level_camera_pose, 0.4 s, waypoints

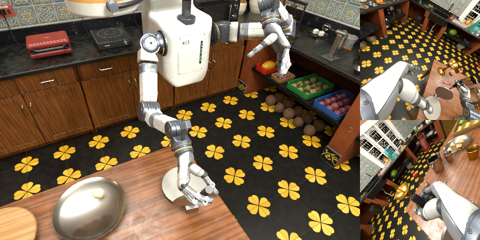R 94 584 364, 81 34 -48, -57 25 -78, 10, tips 15 34 124, 21 59 125, 4 59 126, -13 59 121, -28 62 109. L 289 366 719, -54 62 -56, -83 -32 45, 96, tips 15 12 123, 21 -106 124, 4 -106 125, -13 -107 122, -28 -104 102. Camera 867, 1 65 76, 100 -1 0
R523646341581534452443525422010t500500500i500500500m500500500r500500500l500500500 L572592430446562444417468545096t500500500i500500500m500500500r500500500l500500500

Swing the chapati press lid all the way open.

R524646339579536450440525424010i500501500r500501501l501499500
